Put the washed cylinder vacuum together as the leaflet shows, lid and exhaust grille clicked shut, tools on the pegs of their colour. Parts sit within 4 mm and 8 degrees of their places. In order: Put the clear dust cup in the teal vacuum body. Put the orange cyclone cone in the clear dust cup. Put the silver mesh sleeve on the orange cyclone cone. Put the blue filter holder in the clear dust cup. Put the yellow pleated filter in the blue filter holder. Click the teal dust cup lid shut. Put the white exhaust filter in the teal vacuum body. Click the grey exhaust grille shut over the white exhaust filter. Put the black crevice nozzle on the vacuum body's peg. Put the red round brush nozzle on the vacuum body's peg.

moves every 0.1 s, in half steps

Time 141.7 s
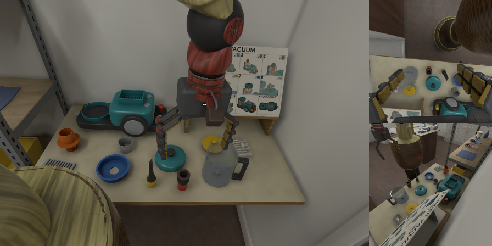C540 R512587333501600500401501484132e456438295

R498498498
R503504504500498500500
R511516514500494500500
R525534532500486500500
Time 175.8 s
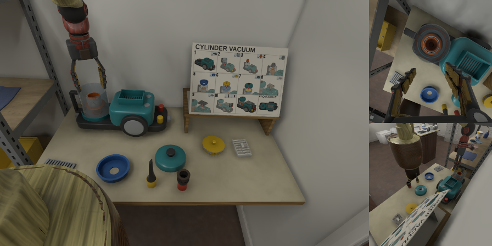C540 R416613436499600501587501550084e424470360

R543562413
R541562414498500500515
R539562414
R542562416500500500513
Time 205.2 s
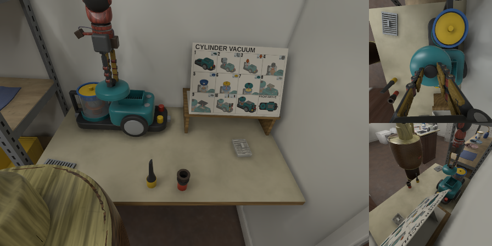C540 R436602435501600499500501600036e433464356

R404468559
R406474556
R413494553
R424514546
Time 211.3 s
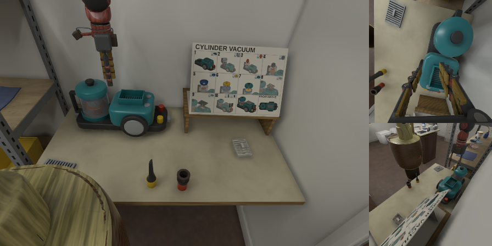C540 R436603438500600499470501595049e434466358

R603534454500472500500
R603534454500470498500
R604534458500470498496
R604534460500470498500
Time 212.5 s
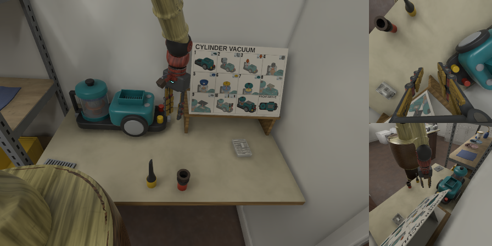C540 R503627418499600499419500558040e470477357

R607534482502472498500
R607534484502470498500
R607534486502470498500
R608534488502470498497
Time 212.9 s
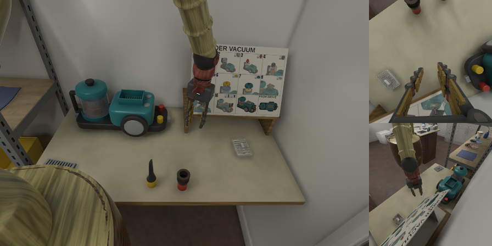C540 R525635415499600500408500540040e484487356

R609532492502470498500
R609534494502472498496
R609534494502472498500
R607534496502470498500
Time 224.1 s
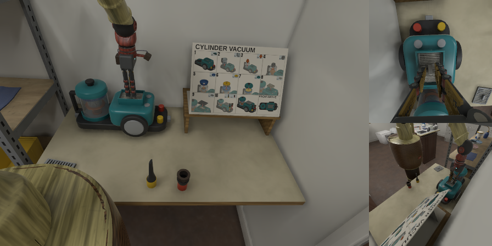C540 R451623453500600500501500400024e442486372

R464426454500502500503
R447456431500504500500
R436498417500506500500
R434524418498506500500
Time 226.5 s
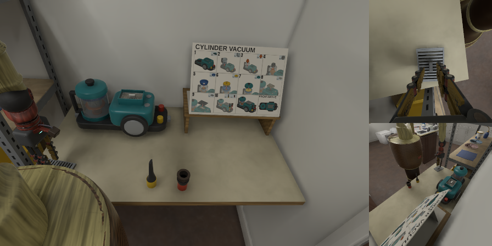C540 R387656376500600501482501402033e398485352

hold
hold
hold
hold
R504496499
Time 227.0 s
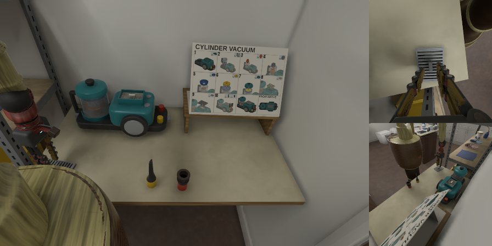C540 R387656376500600501483501402033e398485352

hold
hold
hold
R500512498
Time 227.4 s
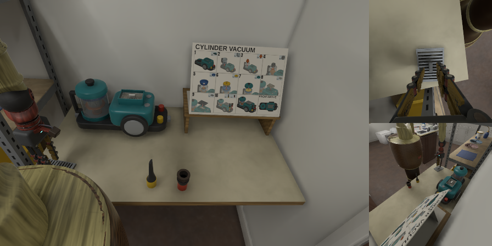C540 R388656376500600501482501402033e398485352

R500528498500500500467
R500536498
R500532498
R502522498
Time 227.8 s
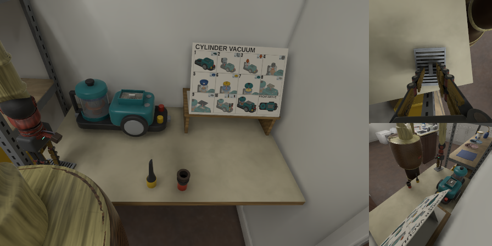C540 R387663376500600500482501402031e396491355

R504510497
hold
R502498498
hold
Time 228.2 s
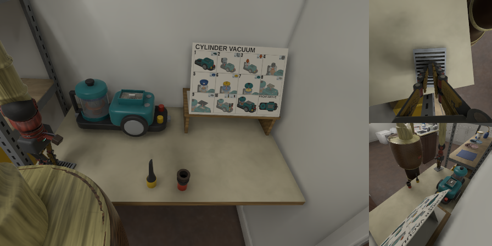C540 R387664376500600501482501402012e396492356

hold
hold
hold
R504476499
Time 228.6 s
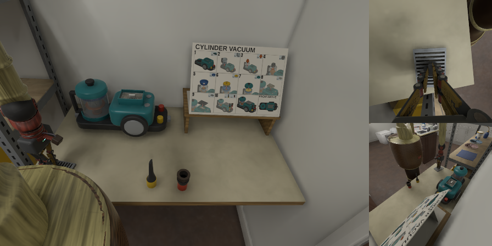C540 R387664376500600501483501402011e396492356

R508452500
R524424509500498500500
R544410517
R568414533498496500500
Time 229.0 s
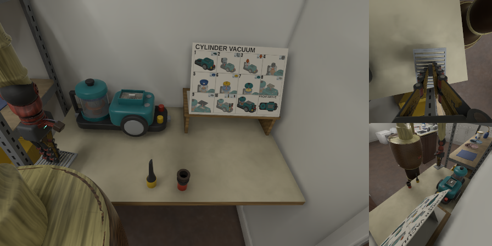C540 R392651378500600501483501401011e402481352

R586432541498496500500
R596446547498496500500
R597452551500496498500
R595452556502494498500
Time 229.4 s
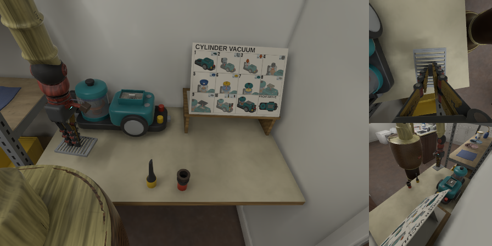C540 R412638388499600500487500401011e418471351

R590452561502494498500
R586450568500494498500
R581450575500494498500
R574450583500494498500
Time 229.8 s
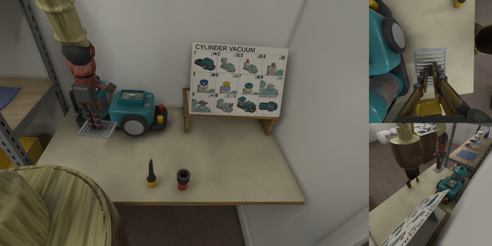C540 R430628403499600500491500400011e430467352

R567450586502496498500
R560450590502496498500
R553450595502494500500
R547452598500494500500
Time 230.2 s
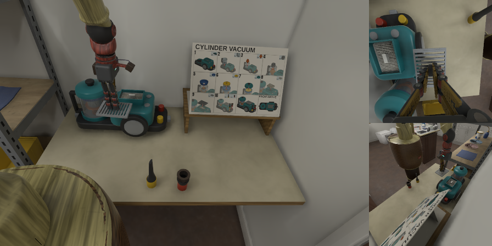C540 R442618422499600500495500400011e437467355

R539452600500494500500
R532454604502494500500
R527460603
R524482595502496500500
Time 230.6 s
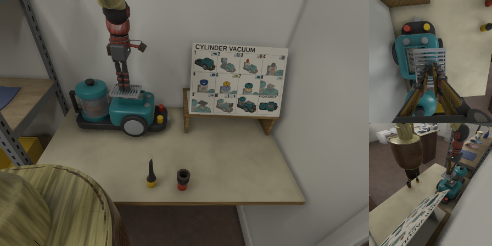C540 R448611441499600500498500400011e441471362

R519506584502496500500
R511528555502496500500
R503534526
R499526504
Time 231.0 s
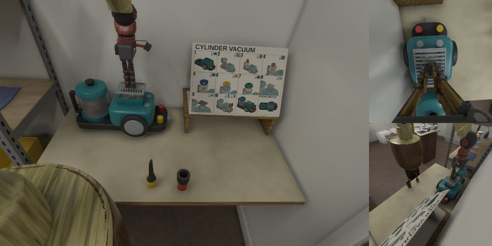C540 R451616454499600500500500400011e443481370

R499512496
R499502496
R499500496
hold
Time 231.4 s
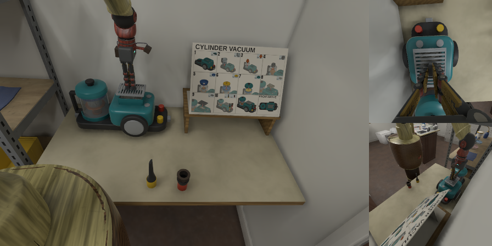C540 R451617454500600501500501400011e443483371

hold
hold
hold
R497496496
R495496497
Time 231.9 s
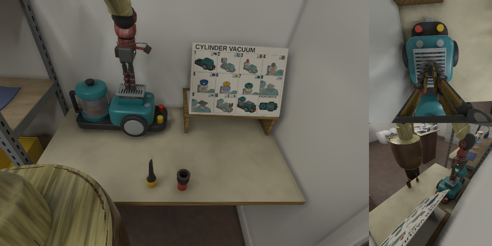C540 R451618454500600501500501400011e443483371

R497496496
hold
hold
R499502496
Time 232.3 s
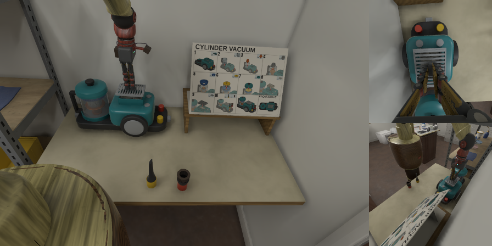C540 R451618454500600501500501400011e443482371

R499508496
R499514496
R500514498
R499516496
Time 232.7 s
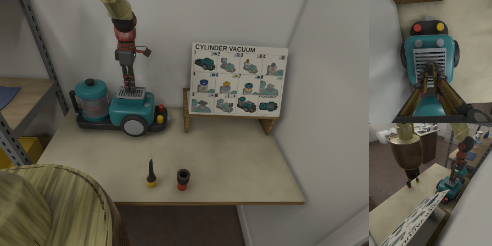C540 R451621453500600500500500400011e443484372

R500514498
R500508498
R500502498
hold
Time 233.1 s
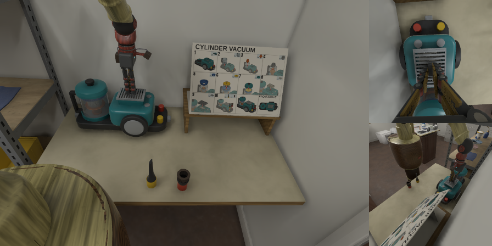C540 R451623453500600501500501400011e443486372

R499500496
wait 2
R499506496
R499514496
R499518496
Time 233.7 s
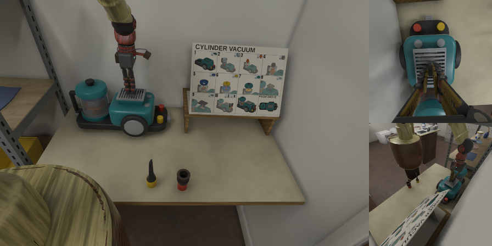C540 R451623453500600501500501400011e442486373

R499522496
hold
hold
R499510496
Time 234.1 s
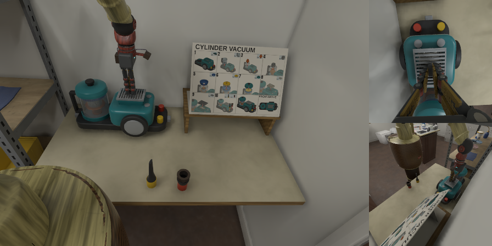C540 R451624453500600501500501400011e443487373

R499500496
R499494496
R499490496
hold
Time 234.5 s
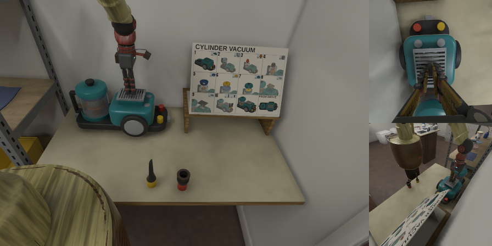C540 R451624454500600501500501400011e442486373

hold
R499490496500500500513
hold
hold
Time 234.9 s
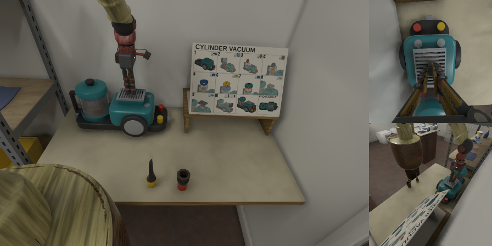C540 R451623454500600501500501400012e442486372

hold
R499494496
hold
R500488498
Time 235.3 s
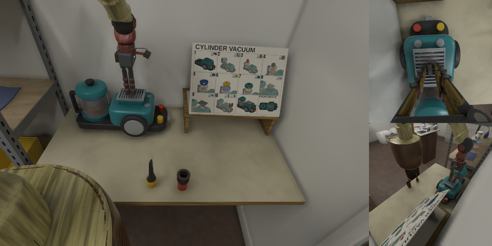C540 R451623453500600501500501400024e442485372

R499470496500502500503
R505454483500510500505
R514456458500522500500
R520468439500534500503
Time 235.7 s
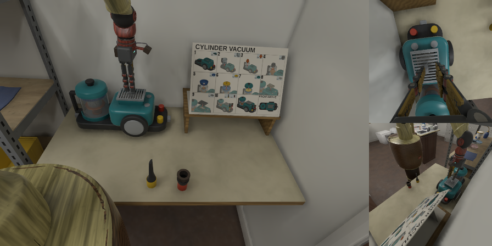C540 R452615448500600501490501401030e443479368

R523486432500538500500
R523500434498538500503
R521506436498538500500
R521508436498540500503
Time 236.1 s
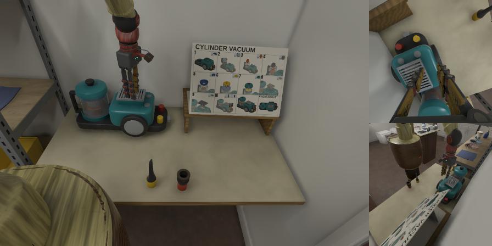C540 R457615435500600501463501407036e445472361

R521508432500540500500
R521508432500538498503
R521506432500538498500
R523506434498538500503
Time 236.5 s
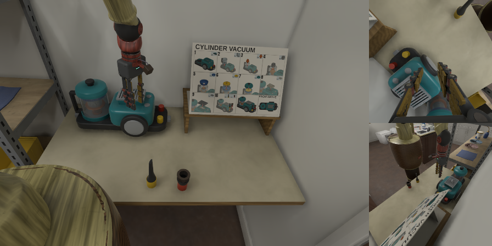C540 R462618421500600501438501421042e448468355

R521508434498538500500
R521508434498538500500
R521508434500538498500
R521506434500538498505
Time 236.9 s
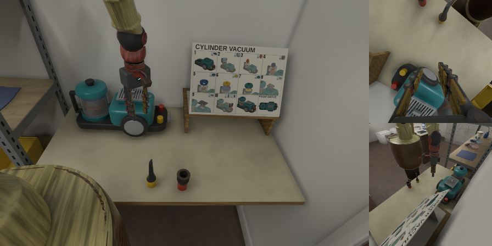C540 R466620408501600501419501441045e451465350

R521506434500538500500
R521508434498538500505
R523508434498540500500
R521508434498538498503
